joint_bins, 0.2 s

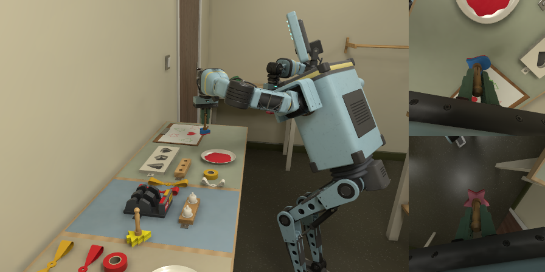R joints 134 35 -88 119 -76 94 -76, 413 -119 128, 0 0 -100, 35 94 0, 13. L joints 0 105 37 110 104 -91 0, 430 446 128, 1 1 -100, 49 87 1, 14. Torso joints 362. Base. Camera -559 1513 575, 64 -69 -34, -73 -69 2

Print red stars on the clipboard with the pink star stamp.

128 128 128 128 128 128 128 0 161 80 127 151 107 83 138 0 128 128 128 128
